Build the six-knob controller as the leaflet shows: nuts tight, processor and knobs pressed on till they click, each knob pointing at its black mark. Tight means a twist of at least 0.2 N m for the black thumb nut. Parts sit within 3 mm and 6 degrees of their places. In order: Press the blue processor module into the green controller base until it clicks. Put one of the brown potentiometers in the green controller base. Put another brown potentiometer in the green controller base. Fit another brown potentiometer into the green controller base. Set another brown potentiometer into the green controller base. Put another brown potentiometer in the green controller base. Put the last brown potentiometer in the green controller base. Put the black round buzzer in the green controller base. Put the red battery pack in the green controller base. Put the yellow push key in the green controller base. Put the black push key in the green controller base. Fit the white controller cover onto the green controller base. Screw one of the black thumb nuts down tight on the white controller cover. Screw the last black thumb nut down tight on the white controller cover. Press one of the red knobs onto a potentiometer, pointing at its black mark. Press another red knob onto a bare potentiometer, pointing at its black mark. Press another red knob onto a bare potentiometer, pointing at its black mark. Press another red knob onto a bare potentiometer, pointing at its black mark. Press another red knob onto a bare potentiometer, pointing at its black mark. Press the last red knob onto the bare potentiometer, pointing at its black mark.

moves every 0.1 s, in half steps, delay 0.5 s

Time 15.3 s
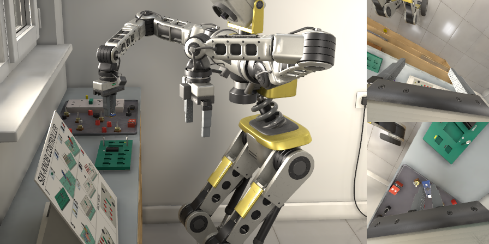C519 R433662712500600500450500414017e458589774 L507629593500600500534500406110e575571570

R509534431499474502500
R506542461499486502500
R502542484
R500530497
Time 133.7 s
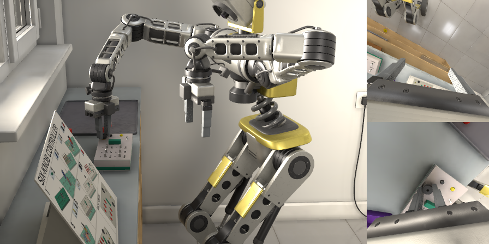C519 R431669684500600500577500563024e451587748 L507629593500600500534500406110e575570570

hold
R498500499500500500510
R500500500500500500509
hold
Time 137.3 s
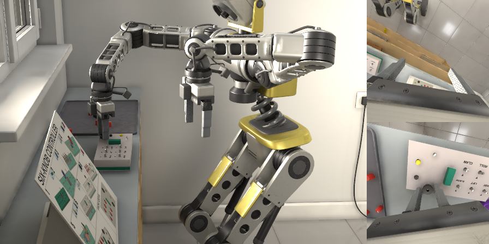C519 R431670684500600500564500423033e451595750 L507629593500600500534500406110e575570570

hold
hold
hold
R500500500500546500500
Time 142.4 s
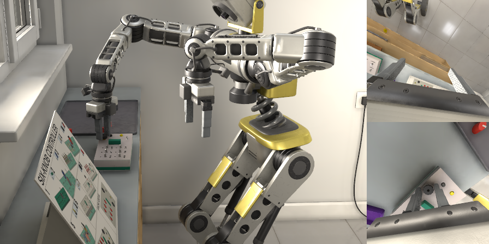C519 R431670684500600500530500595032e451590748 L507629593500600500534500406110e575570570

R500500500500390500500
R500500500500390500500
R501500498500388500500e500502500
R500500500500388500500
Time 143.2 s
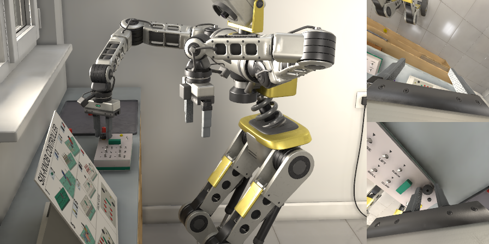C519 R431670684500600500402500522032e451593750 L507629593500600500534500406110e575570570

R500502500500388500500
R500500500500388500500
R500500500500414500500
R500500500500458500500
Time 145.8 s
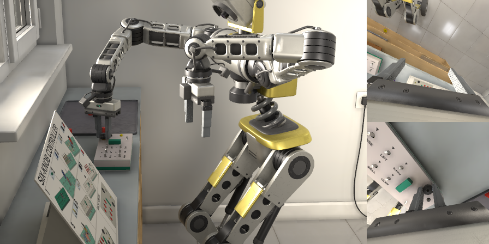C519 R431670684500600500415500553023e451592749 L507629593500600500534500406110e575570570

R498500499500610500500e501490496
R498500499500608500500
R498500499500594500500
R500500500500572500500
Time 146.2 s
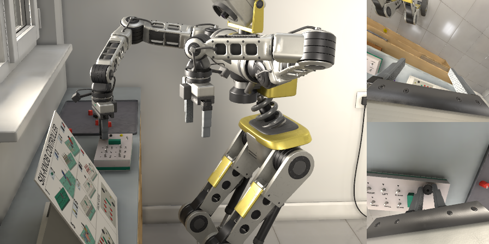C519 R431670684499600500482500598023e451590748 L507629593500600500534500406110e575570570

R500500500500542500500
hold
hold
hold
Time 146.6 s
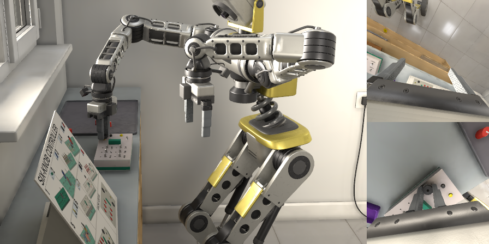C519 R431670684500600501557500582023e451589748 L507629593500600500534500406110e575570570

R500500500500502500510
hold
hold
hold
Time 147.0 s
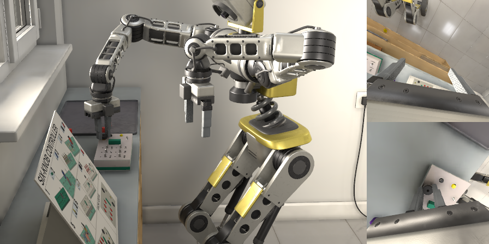C519 R431670684500600501575500566023e451588747 L507629593500600500534500406110e575570570

hold
hold
R497470510500494500500
R493442525500484500505
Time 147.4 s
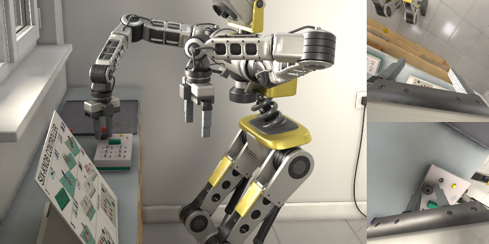C519 R431670684500600501576500565033e451588747 L507629593500600500534500406110e575570570

R487446558499462502500e514470560
R479472591500442500500
R474490610500430500500
R473500614500422500500
R473506617501420498500
R473506617501420498500
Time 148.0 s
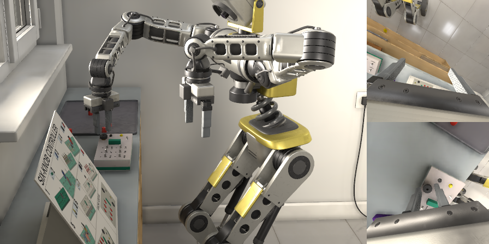C519 R430662688499600500570500572038e453584755 L507629593500600500534500406110e575570570

R473506617500420500500
R473506617502420501500e543512568
R473508617502420501500e539510554
R473506614500422500500
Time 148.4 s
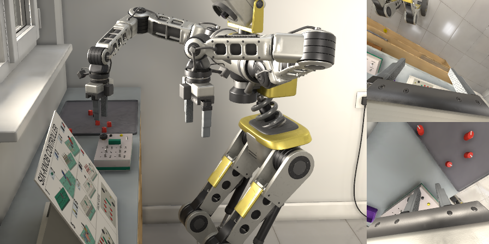C519 R425660711499600500523501597038e459586775 L507629593500600500534500406110e575570570

R474510610500428500500
R477516602502436501500
R481530582502452501500
R484536562502468501500
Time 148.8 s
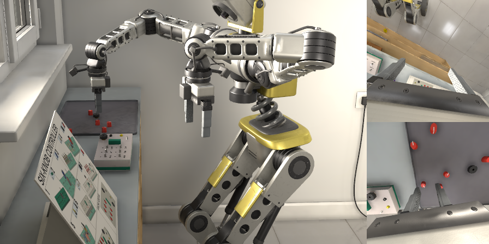C519 R419662737500600500465500594038e468589790 L507629593500600500534500406110e575570570

R491526534500482500500
R497510513500494500500
hold
hold
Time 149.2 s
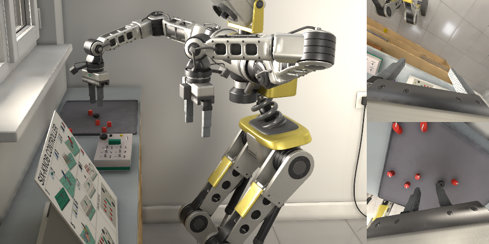C519 R414665760500600500424500565038e475594797 L507629593500600500534500406110e575570570

hold
R500520500
R500538500
R499544502
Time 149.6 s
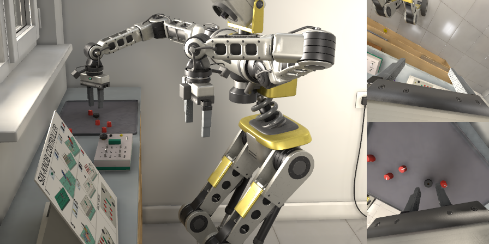C519 R413669766500600500417500556038e475595797 L507629593500600500534500406110e575570570

R500536500
R501524498
R498510499
hold
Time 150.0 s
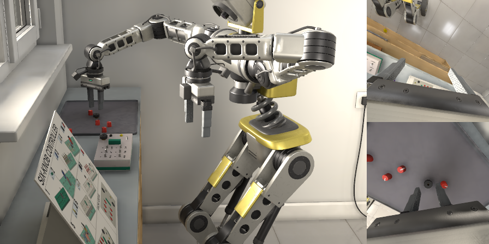C519 R413673766500600500418500557038e474596797 L507629593500600500534500406110e575570570

R500500500
hold
hold
R500500500500500500462
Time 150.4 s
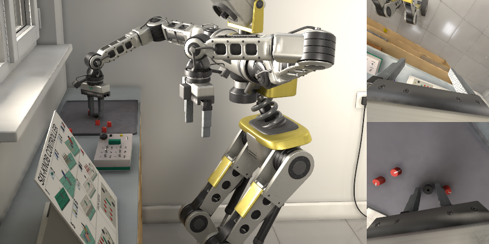C519 R413679766500600500418500557038e473597796 L507629593500600500534500406110e575570570

hold
hold
hold
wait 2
R501464498
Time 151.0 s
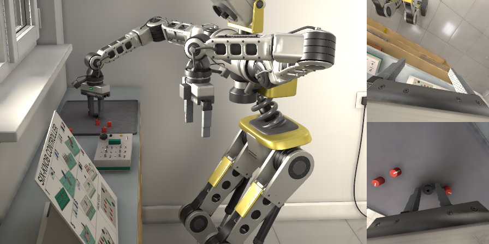C519 R413679766500600500418500557024e473597796 L507629593500600500534500406110e575570570

R503430493500496500500e512476510
R514424470500478500500
R527438444501456498500
R539460419501438498500
R547476402500426500500
R551488395500420500500
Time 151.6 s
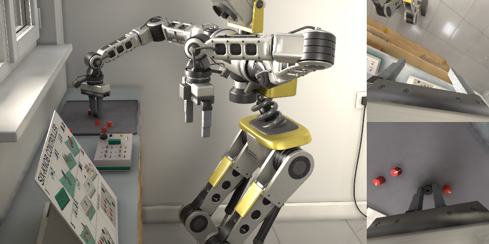C519 R413674766500600500417500556024e475595797 L507629593500600500534500406110e575570570

R551494392498416499500e469484465
R551498392498416499500e464482456
R552498393500416500500e462482449
R552498393500416500500
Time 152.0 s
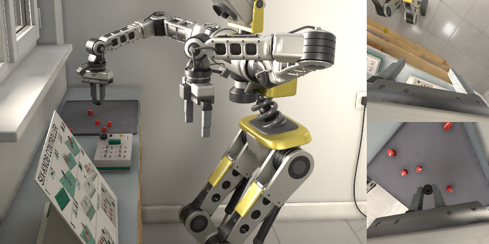C519 R419662752500600500403500523024e474592796 L507629593500600500534500406110e575570570

R551498392498418499500
R552498393498418499500
R552498393498418499500
R550506399500426500500e466494414
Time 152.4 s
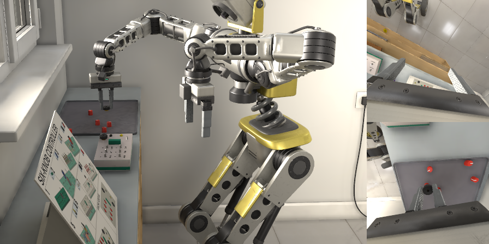C519 R430661729500600500408500461024e466588787 L507629593500600500534500406110e575570570

R542516408500438500500e472498413
R533528427498454499500
R524532448498470499500
R512522472499486502500
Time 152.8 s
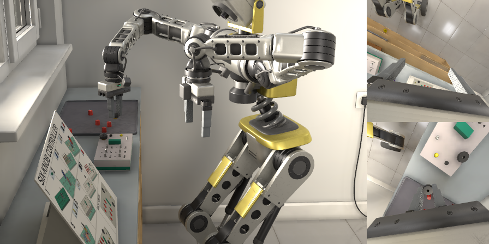C519 R441660705500600500448500414024e457587771 L507629593500600500534500406110e575570570

R506510489499496502500
hold
R500500500
hold
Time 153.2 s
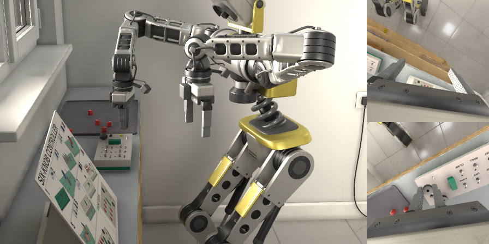C519 R450665687501600500488500401024e452588755 L507629593500600500534500406110e575570570

hold
R500500500
R501502498
R501506498
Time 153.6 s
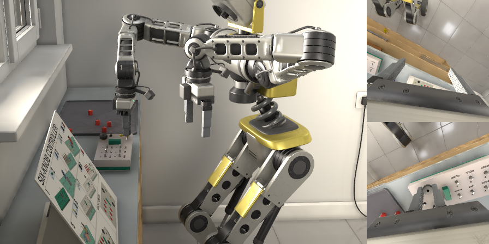C519 R451667685500600500492500400024e452589754 L507629593500600500534500406110e575570570

R498510499
R498510499
R500510500
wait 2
R498502499500542500500
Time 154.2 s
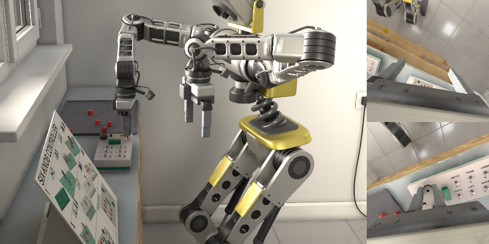C519 R451668685500600500492500400024e452590753 L507629593500600500534500406110e575570570

R498502499500586500500
R498502499500602500500e500496500
R501502498498604499500
R501502498500604500500
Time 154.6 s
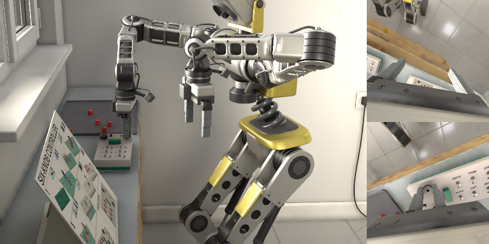C519 R451669685500600500492500400023e452590753 L507629593500600500534500406110e575570570

R501502498500604500500e501492496
R501502498500604500500
R500502497500604500500
R500502497497602500500
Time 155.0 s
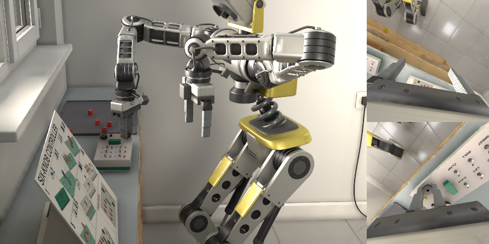C519 R451669685500600500437500422023e452590753 L507629593500600500534500406110e575570570

R500502497499602502500
R500502497500604500500
R500502497500604500500e500494500
R500502497500604500500
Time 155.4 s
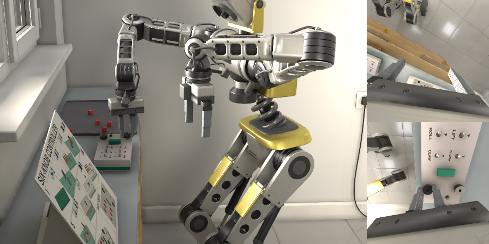C519 R451669685500600500401500488023e452589752 L507629594500600500534500406110e575570570

R500502497500604500500
R500502497500602500500
R500502497500602500500e501492493
R500502497499604502500
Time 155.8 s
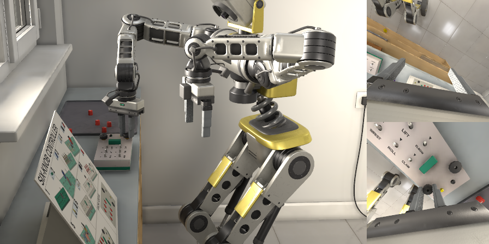C519 R451669685500600500421500561023e452588752 L507629594500600500534500406110e575570570

R500502500499604502500
R500502500500604500500
R501502498500604500500
R500502497500602500500e501492493
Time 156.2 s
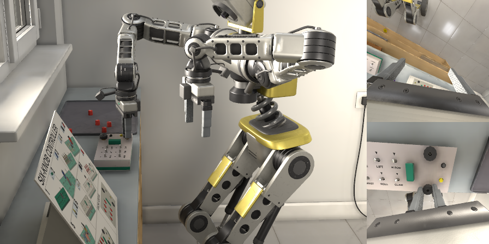C519 R451669685500600500485500599023e452587751 L507629594500600500534500406110e575570570

R501502498500596500500
R501502498498560499500
R500502500498522499500
hold
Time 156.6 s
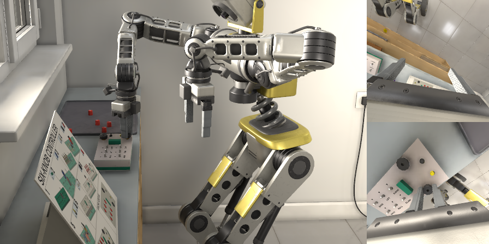C519 R451669685500600501559500581023e452587751 L507629593500600500534500406110e575570570

R501502498500500500500
hold
hold
R500500500500500500500
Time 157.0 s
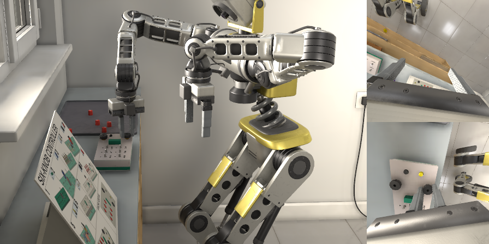C519 R451669685500600500592500538023e452586751 L507629593500600500534500406110e575570570

hold
hold
hold
R500500500500500500510
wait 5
R500500500500496500500
R500502500500460500500
R500502500500414500500
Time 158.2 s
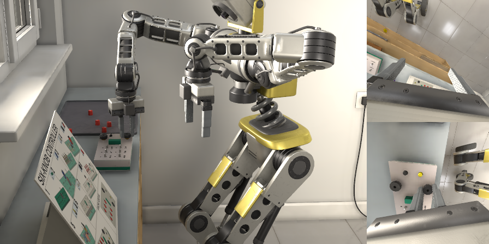C519 R451669685500600501593500537023e452585751 L507629593500600500534500406110e575570570

R500502500500390500500
R500500500500386500500
R500500500500384500500e500502500
R500500500500384500500
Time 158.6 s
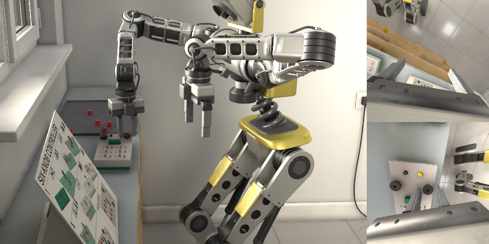C519 R451669685500600501588500548033e452586751 L507629593500600500534500406110e575570570

R501500498500384500500
R500500500500384500500
R500500500500384500500e500500500
R500500500500384500500
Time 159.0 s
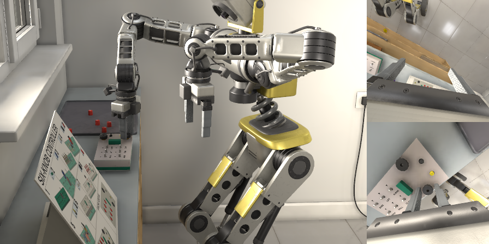C519 R451669685500600500523500597033e452587752 L507629593500600500534500406110e575570570

R500498500500384500500
R500500500500384500500
R500500500500386500500e500502500
R500500500500386500500
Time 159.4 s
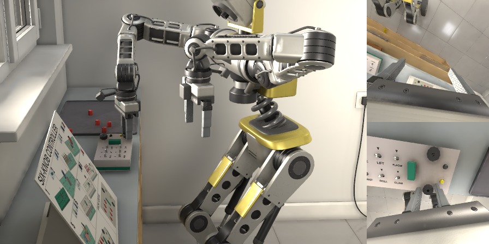C519 R451669685500600500441500581033e452588752 L507629593500600500534500406110e575570570

R500498500500384500500
R499500502500384500500
R499500502500384500500e500500500
R500500500500384500500
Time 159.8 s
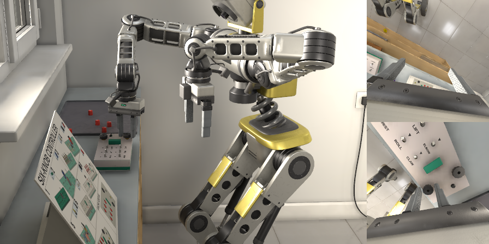C519 R451669685500600500400500508033e452589752 L507629593500600500534500406110e575570570

R500498500500384500500
R500500500500384500500
R500500500500384500500e500500500
R500500500500384500500
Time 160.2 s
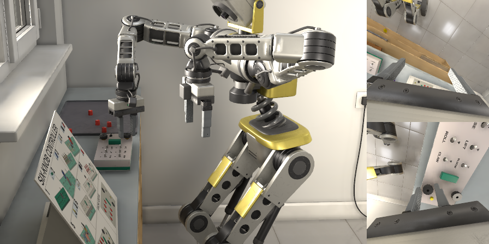C519 R451669685500600500429500429033e452590753 L507629593500600500534500406110e575570570

R500500500500384500500
R500500500500386500500
R500500500500386500500e500500500
R500500500500388500500
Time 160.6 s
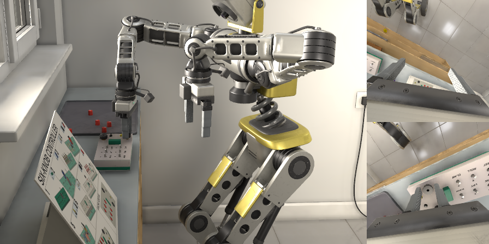C519 R451669685500600500508500400033e452590753 L507629593500600500534500406110e575570570

R500498500500422500500
R500500500500468500467
R500500500
hold
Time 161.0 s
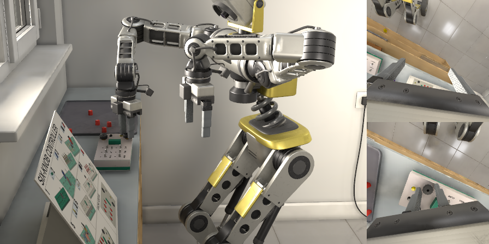C519 R451669685500600500581500441033e452591754 L507629593500600500534500406110e575570570

hold
hold
hold
R500500500500544500500
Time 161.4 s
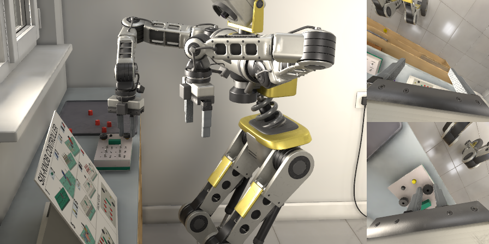C519 R451669685501600500596499473024e452591754 L507629593500600500534500406110e575570570

R500500500500590500500e501492496
R500500500500606500500
R500500500502606501500
R500500500500608500500
R500500500500608500500
R500500500500608500500
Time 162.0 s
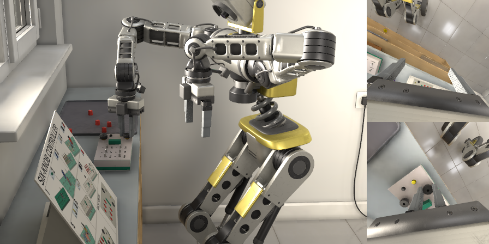C519 R451669685500600500588499452024e452591753 L507629593500600500534500406110e575570570

R499500502500608500500e501490496
R499500502500608500500
R499500502500608500500
R499500502500608500500
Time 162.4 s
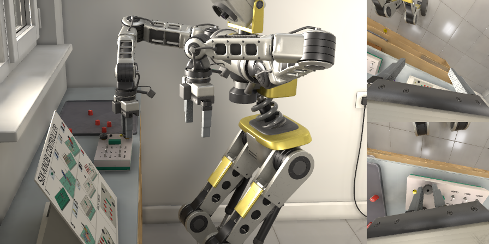C519 R451669685500600500526500403024e452591753 L507629593500600500534500406110e575570570

R499500502500608500500
R499500502500608500500
R499500502501608498500e500494500
R499500502501608498500
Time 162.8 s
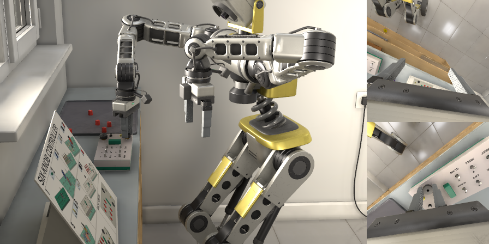C519 R451669685500600500449500414024e452590753 L507629593500600500534500406110e575570570

R499500502502606501500
R499500502502606501500
R500500500500608500500e501492496
R500500500500608500500
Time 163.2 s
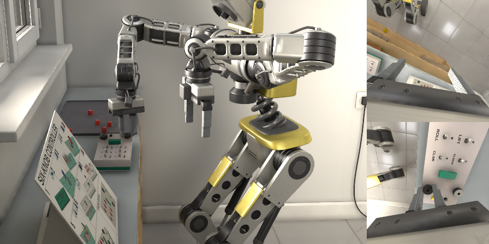C519 R451669685500600500403500477024e452589753 L507629593500600500534500406110e575570570

R500500500500608500500
R500500500500608500500
R500500500500608500500e501492496
R500500500500608500500
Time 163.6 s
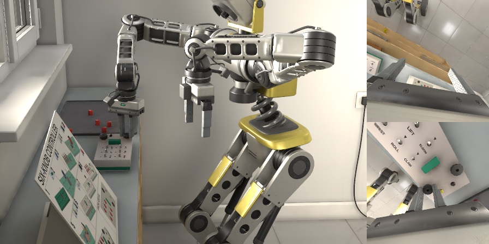C519 R451669685500600500416500554023e452589752 L507629593500600500534500406110e575570570

R500500500500608500500
R500500500500608500500
R500500500500606500500e500496500
R500500500498606499500
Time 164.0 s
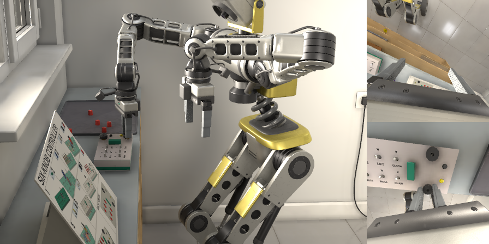C519 R451669685500600500481500598023e452587752 L507629593500600500534500406110e575570570

R500500500498600499500e501492498
R500500500500564500500
hold
R500500500500504500500
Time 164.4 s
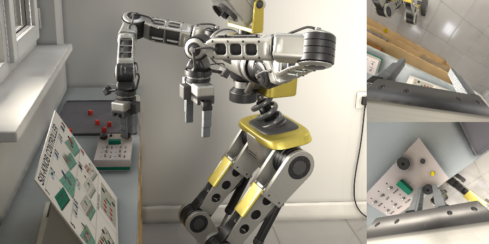C519 R451669685500600500557500582023e452587752 L507629593500600500534500406110e575570570

hold
hold
R500500500500500500510
R500500500500500500509
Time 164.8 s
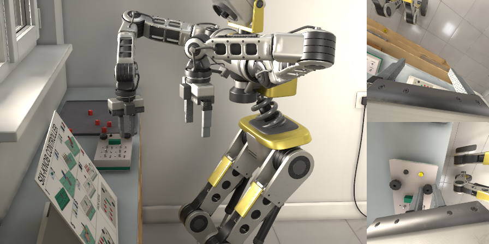C519 R451669685500600500593500537023e452586751 L507629593500600500534500406110e575570570

R500500500500492500500
R500500500500452500500
R500500500500408500500
R500502500500388500500
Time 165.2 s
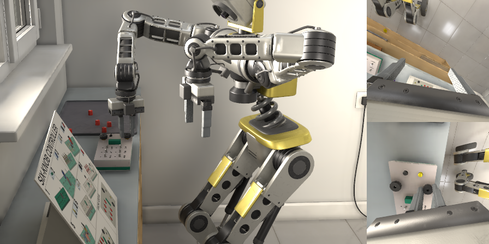C519 R451669685500600500593500537028e452586751 L507629593500600500534500406110e575570570

R500502500500384500500e500502500
R500500500500384500500
R500498500500384500500
R500500500500384500500
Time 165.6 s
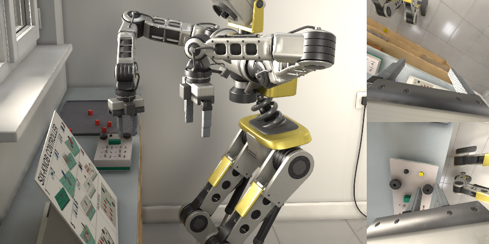C519 R451669685500600500581500558032e452586752 L507629593500600500534500406110e575570570

R500500500499384502500e500500500
R500500500499384502500
R500500500500384500500
R499500502500384500500
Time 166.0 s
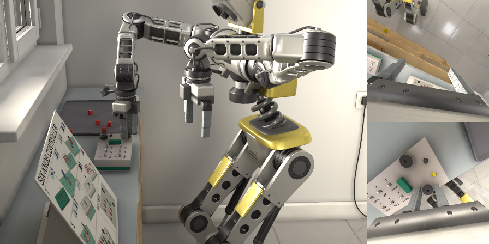C519 R451669685501600500509500600032e452588752 L507629593500600500534500406110e575570570

R500500500500384500500
R500500500500384500500e500500500
R500500500500386500500
R500500500500386500500
